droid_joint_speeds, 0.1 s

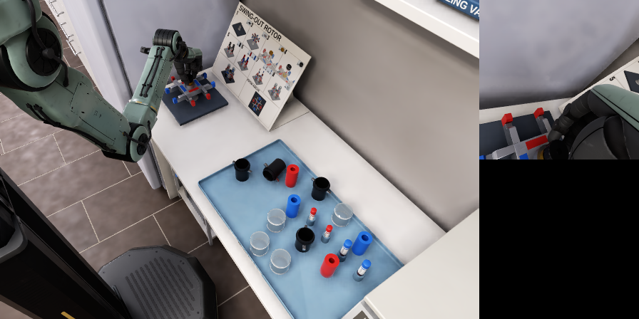R joints -39 16 93 -3 -72 5, 545 395 116, 0 0 -100, 82 57 0, 21, tips 18 37 148, 32 78 149, 8 78 149, -13 51 68. Torso joints 684. Base. Camera 91 -565 949, 36 50 -79, 81 -59 -2

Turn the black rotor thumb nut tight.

[-0.27, 0.08, -0.11, -0.84, -0.28, 1.51, 0.94, 0.000, 0.000, 0.000, 0.000, 0.000, 0.000, 0.000, 0.000, 0.000, 0.000, 0.000, 0.000, 0.000, 0.000, 0.000, 0.00]
